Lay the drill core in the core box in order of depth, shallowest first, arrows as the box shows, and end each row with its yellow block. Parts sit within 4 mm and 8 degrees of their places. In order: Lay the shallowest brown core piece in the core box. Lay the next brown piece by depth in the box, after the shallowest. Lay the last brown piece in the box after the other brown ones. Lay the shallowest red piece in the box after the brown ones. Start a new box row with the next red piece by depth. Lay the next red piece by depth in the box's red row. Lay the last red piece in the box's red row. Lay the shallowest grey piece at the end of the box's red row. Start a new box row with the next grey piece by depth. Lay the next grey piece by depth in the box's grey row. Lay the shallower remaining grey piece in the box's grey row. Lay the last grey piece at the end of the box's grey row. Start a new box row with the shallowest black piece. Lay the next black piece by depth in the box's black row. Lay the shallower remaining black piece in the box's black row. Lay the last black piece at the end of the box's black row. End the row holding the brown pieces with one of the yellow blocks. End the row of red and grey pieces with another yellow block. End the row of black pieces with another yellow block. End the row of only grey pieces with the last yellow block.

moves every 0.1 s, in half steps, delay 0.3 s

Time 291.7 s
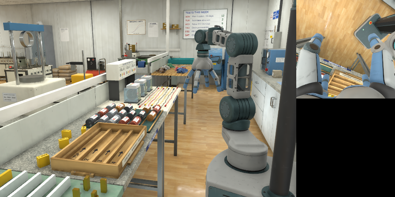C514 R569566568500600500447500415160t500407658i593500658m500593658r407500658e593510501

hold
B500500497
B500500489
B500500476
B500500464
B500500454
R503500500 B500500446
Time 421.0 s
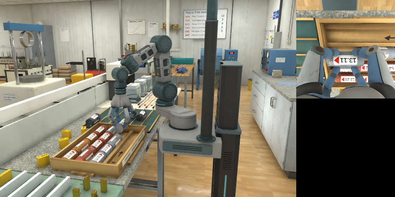C514 R463612562501600500414501448055t500463655i537500656m500537656r463500656e516510593

R500524497e485508493
R500510500e496508499
hold
hold
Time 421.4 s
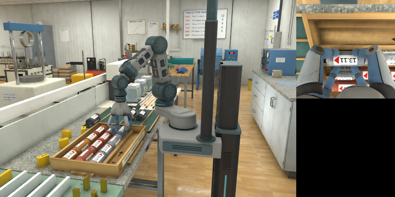C514 R462623561500600501415500448055t500463655i537500656m500537656r463500656e510511589

hold
R500498500t500517494i472500488m499471487r530500487
R500496500t500506498i490500497m500490497r510500497
R500490500t500499500i501500500m500501500r499500500
R502478501t500497500i503500500m500503500r497500500
R504458511t500495500i505500500m500505500r495500500
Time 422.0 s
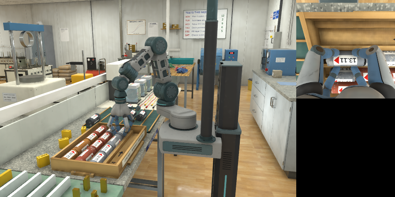C514 R462624561500600501415500448055t500463655i537500656m500537656r463500656e510512589

R508442525t500491502i509500501m500510501r490500501
R517442554t500492502i508500501m500509501r491500501
R523452580i506500501
R529472598t500497500m500504500r496500500
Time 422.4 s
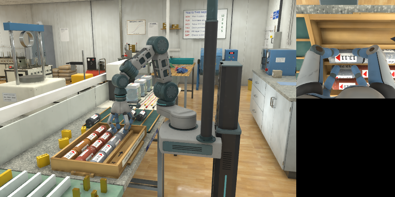C514 R462619562499600500415500448060t500460655i540500656m500539656r461500657e513511591

R531490603t500498500i502500500m500502500
R531498605
R530500607501498498500i501500500
R531500605
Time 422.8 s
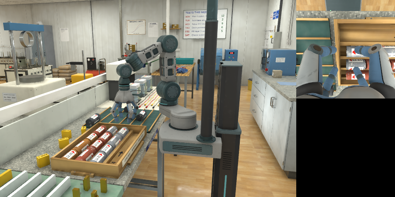C514 R466609574499600500415499448076t500453657i547500657m500547657r453500657e527510599

R530500604
R530500604
R530500607
R530502607
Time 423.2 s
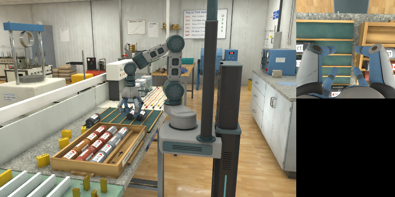C514 R474609600500600500415500447078t500451657i549500657m500549657r451500657e538510602

R530504604500498500500
R529512598
R526522590e490504531
R518532562
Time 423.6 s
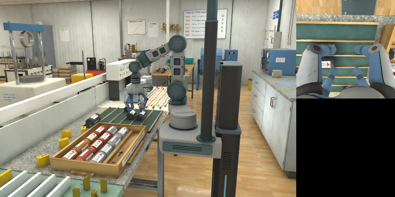C514 R481609623500600500415500447078t500451657i549500657m500549657r451500657e542510604

R510536532
R501524511
hold
R500500500
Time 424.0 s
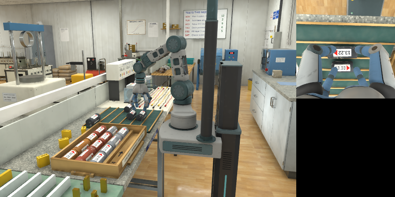C514 R486612640500600499416499446078t500451657i549500657m500549657r451500657e539511610

hold
hold
hold
R501518498
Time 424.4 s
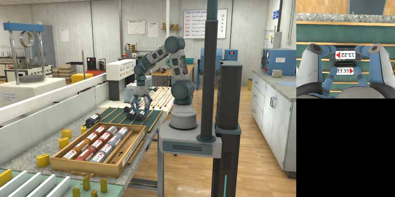C514 R487617643500600499416500446078t500451657i549500657m500549657r451500657e538511611

R500536500501500498500
R502538501
R500530500
R501518498
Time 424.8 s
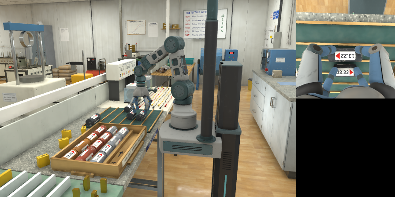C514 R487619642500600500416500446078t500451657i549500657m500549657r451500657e537512611

R500506500
hold
hold
hold
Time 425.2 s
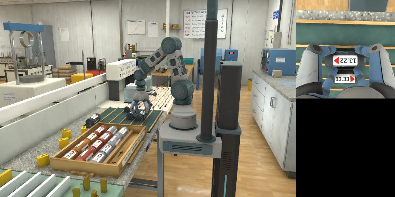C514 R487625643501600500416501446078t500451657i549500657m500549657r451500657e533513613

Rt500505500i495500500m500495500r505500500
hold
Rt500505500
Rt500505500i495500500m500495500r505500500
Rt500505500i495500500m500495500r505500500
Rt500505500m500495500
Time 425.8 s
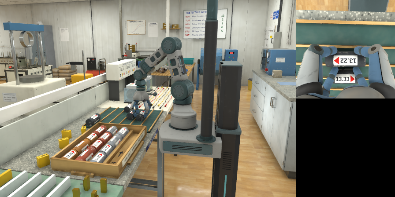C514 R487625643501600500416501446071t500455657i545500657m500545657r455500657e533513613

Rt500504499i494500499m500493499r507500499
Rt500514495i477500492m500477492r523500492
Rt500524490i463500483m500463483r537500483
Rt500527489i459500480m500460480r540500480
R500498500t500525490
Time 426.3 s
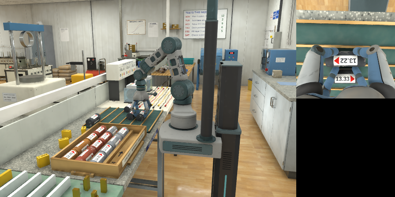C514 R487624643500600500416501446063t500459658i542500658m500542658r458500658e533513613

R500486500r537500482
R498470499i462500481
R498444496
R498424487
R492424454
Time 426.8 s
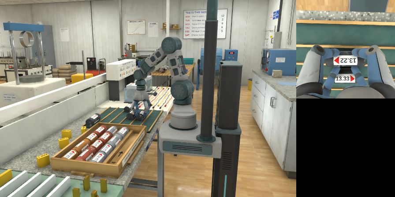C514 R487624643501600500416501446055t500463656i537500656m500537656r462500656e534512613

R487440420
R482466398500500497500
R482486392
R481496389498500496500
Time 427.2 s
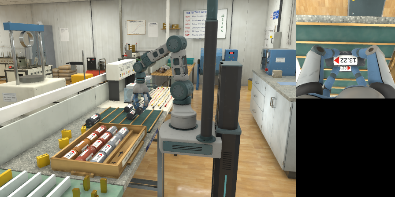C514 R486610638500600500416500446054t500464656i537500656m500537656r463500656e541510607

R481496387
R481498387497500497500
R483498388
R483498388497500497500
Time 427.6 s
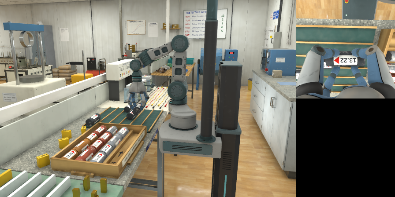C514 R482606616502600501415502447054t500464656i537500656m500537656r463500656e545510603

R481498387
R481498387498500499500
R481498387500500497500
R481498387498500496500
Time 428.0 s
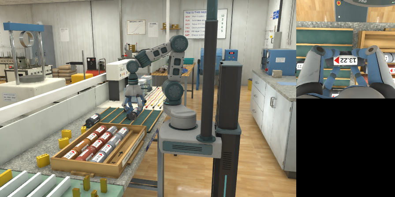C514 R478606592504600500415503447054t500464656i537500656m500537656r463500656e540510603

R481498387
R483498388497500497500
R483498388
R481498387
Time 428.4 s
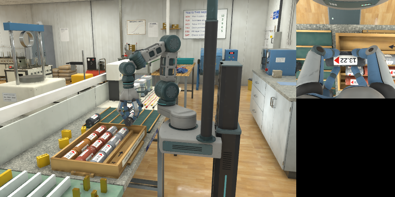C514 R474606569506600500415505447054t500464656i537500656m500537656r463500656e528510599

R481496387498500499500
R481496389497502497500e440512435
R481498389e443518431
R483498391498500499500e447518426
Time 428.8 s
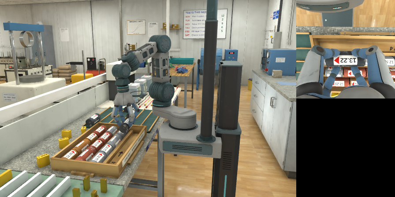C514 R470606545507600500415506447054t500464656i537500656m500537656r463500656e513510589

R483498388498500499500e450520423
R481498389497500497500
R482498392
R483502394498500499500
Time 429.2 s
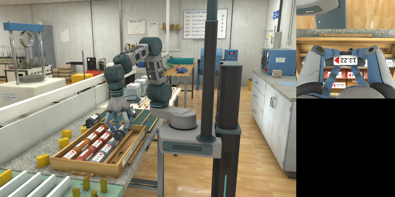C514 R466606521509600499415507448054t500464656i537500656m500537656r463500656e501513574

R485508400498500499500
R487518426
R491524455
R496514480
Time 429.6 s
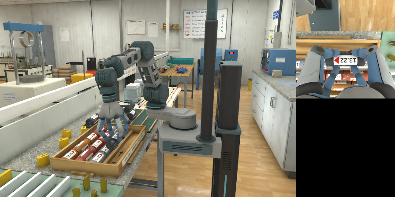C514 R462606497511599499415509448054t500464656i537500656m500537656r463500656e490518556

R500502494
hold
hold
hold
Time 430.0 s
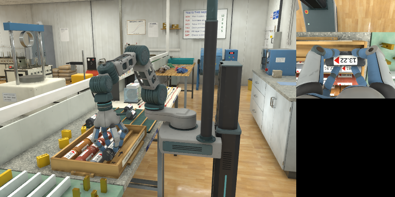C514 R460611486512599498415509448054t500464656i537500656m500537656r463500656e486522545

hold
R499514502500502497500
R497534497
R497548495
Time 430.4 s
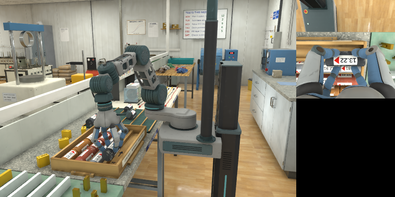C514 R460611485511599498415508448054t500464656i537500656m500537656r463500656e486522546

R498546493
R500536497
R498524499
R500510500
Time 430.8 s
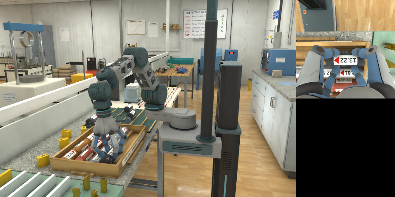C514 R459619485512599498415510449054t500464656i537500656m500537656r463500656e484524543

hold
hold
hold
R500498500t500517494i471499487m500471488r528499488
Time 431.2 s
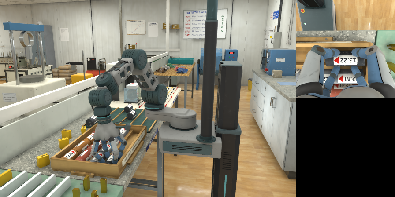C514 R459624484512599498415509449054t500464656i537500656m500537656r463500656e483526541

Rt500506498i490500497m500490497r510500497
R500494500t500499500i501500500m500501500r499500500
R499490502t500497500i503500500m500503500r497500500
R498474506500502500500t500495500i505500500m500505500r495500500
R495458515500506500500t500490501i510500501m500510501r490500501
R496442536503520500500r492500501
R498438561506534500500t500494501r494500501
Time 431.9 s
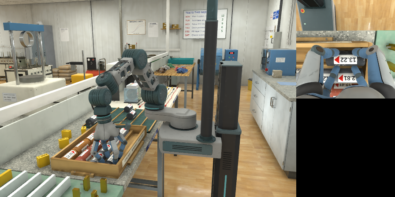C514 R459623484512599497415509449057t500462656i539500657m500539657r461500656e483526541

R500454587506546500500t500497501
R502476602507554501500
R506492610507558501500
R509498610507560501500
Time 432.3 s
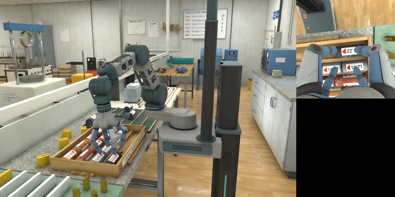C514 R458614489512599497410510458075t500453657i547500657m500547657r453500657e486521550

R509500610507560501500
R507500609508560499500
R507500609508558499500
R506500610507558501500
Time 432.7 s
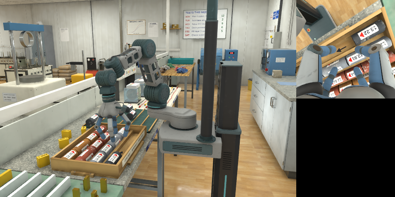C514 R460609514509600497401510503078t500451658i548500658m500548658r452500657e495515567

R509500610506560500500
R509498610506560500500
R507500609506560502500
R507500609506560502500
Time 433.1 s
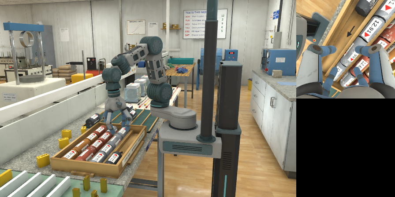C514 R461609538508600498412508546078t500451658i548500658m500548658r452500657e504511582

R507500609507560501500
R506500610506560500500
R506498610504558501500
R509498610504558501500e538502530
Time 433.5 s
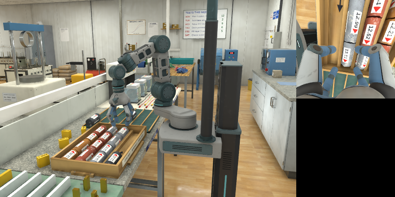C514 R463609561506600498441505581078t500451658i548500658m500548658r452500657e516510593

R507500609506560502500
R509500610504560501500
R507500609503560503500
R507500609503560503500
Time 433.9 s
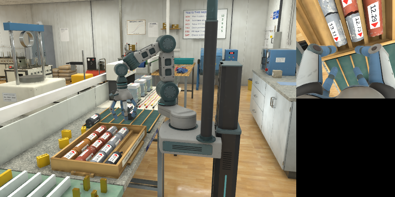C514 R465609585505600498482502598078t500451658i548500658m500548658r452500657e524510599

R509500610503560503500
R506500610503560503500
R507502609504560501500
R506502607503558503500
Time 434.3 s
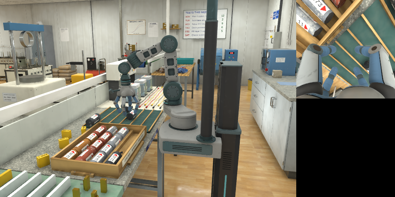C514 R467609606503600499522501598078t500451658i548500658m500548658r452500657e529510603

R505512602503556503500
R507522590503550503500
R503532561502534501500
R501536533502518501500
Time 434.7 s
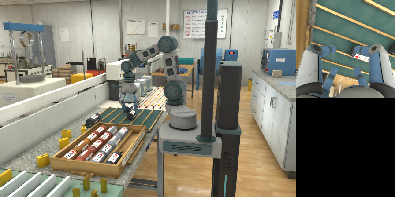C514 R469609630502600499562500578078t500451658i548500658m500548658r452500657e527511608

R500524513
hold
hold
hold
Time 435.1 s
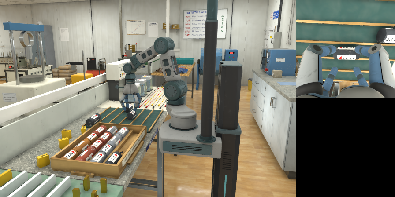C514 R470615647500600499584500554078t500451658i548500658m500548658r452500657e522513614

R498520499e495506509
R500536497e488510514
R501538498
R500530500
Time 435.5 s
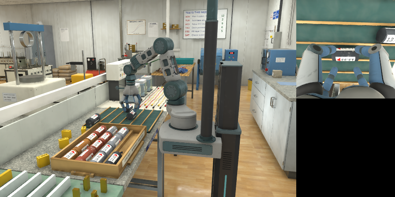C514 R470616647500600500584500554078t500451658i548500658m500548658r452500657e522513614

R500518500
hold
hold
hold
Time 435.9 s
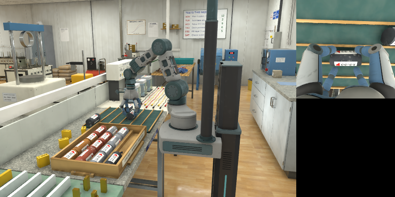C514 R470624647500600500584500554078t500451658i548500658m500548658r452500657e519515617

Rt500505500i495500500m500495500r505500500
R500500500501500498500
Rt500505500i495500500m500495500r505500500
R498500499500500500500t500505500i495500500m500495500r505500500
Rt500505500i495500500m500495500r505500500
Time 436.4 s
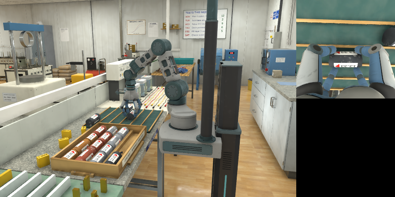C514 R470625647500600500584500554077t500452658i548500658m500548658r452500657e519515617

Rt500502500i495500500m500499500r501500500
Rt500506498i492500498m500491498r508500498
Rt500516494i476500491m500475491r525500491
Rt500526489i462500482m500461482r540500482
Rt500526489i459500480m500459480r541500480
R500494500
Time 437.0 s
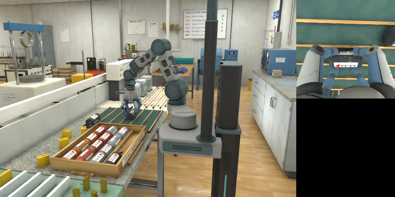C514 R470625647500600500584500554065t500459658i541500658m500542658r457500658e518515617

R500480500i461500481
R500456497500498500500t500523491
R501428493500496500500
R499420470500480500500
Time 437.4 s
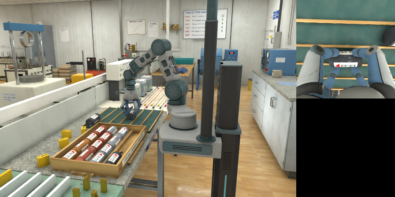C514 R470624647500600500584500554055t500463655i538500657m500537656r462500657e519515617

R498432435500456500500
R498456404500438497500
R497478390498430496500
R497494387498426496500
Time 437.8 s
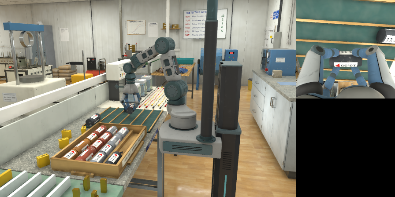C514 R470612644500600500581500559055t500463655i538500657m500537656r462500657e525512612

R498498385497424497500
R498498385497424497500
R498498385495426496500
R498498385495426496500
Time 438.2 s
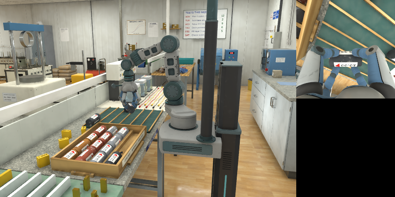C514 R469606625501600501549499587055t500463655i538500657m500537656r462500657e531510604

R498498385494426498500
R500498387494426498500
R497498387494426498500
R497498387494426498500
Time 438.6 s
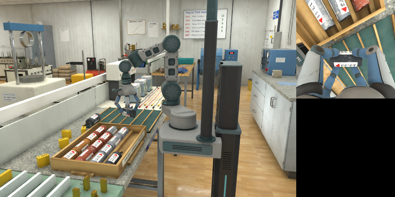C514 R468606601503600500494500600055t500463655i538500657m500537656r462500657e531510601

R497498387494426498500
R497498387491426498500
R497498387491426498500
R500496387491426498500
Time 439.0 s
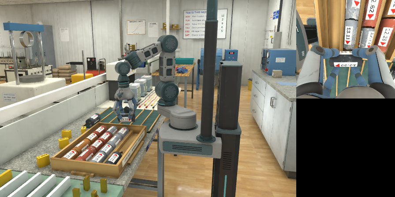C514 R468606576505600499442503581055t500463655i538500657m500537656r462500657e525510598

R500496387493426499500
R497498387493426499500
R497498387491426498500
R498502391490430499500e453516438
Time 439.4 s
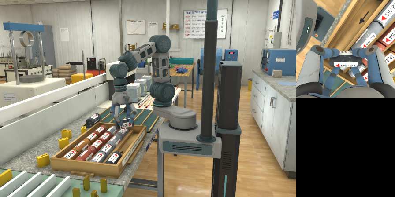C514 R467606552508600498408508538055t500463655i538500657m500537656r462500657e513510590

R499506399490434499500
R499514421493446499500
R497522442494464500500
R499520467496482499500
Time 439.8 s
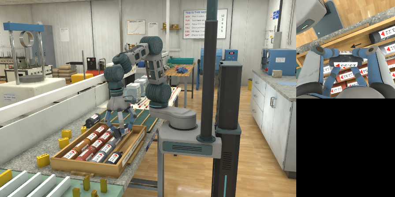C514 R466606527510599498402510483055t500463655i538500657m500537656r462500657e502512576

R501508490497494500500
hold
hold
R500496503
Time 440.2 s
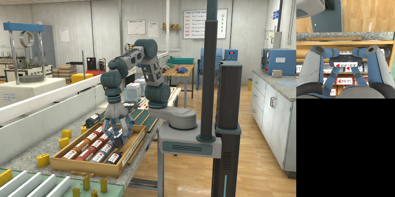C514 R466611511512599497415509449055t500463655i538500657m500537656r462500657e496515566

Rt500522492i462500480
R500500500
R500516500
R498534499
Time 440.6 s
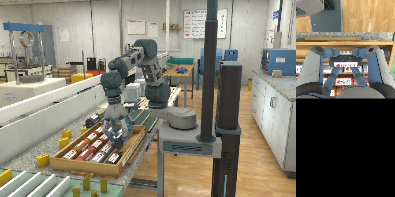C514 R466611511512599497415508448055t500463655i538500657m500537656r462500657e496515566

R495544496
R497546495
R498538496
R500526497
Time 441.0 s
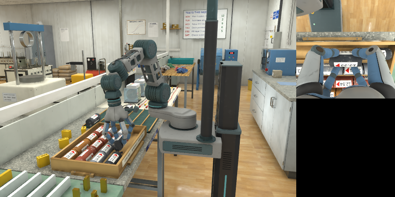C514 R466615511512599497415508449055t500463656i537500656m500537656r462500657e495516565

hold
R500500500
R502498501
hold
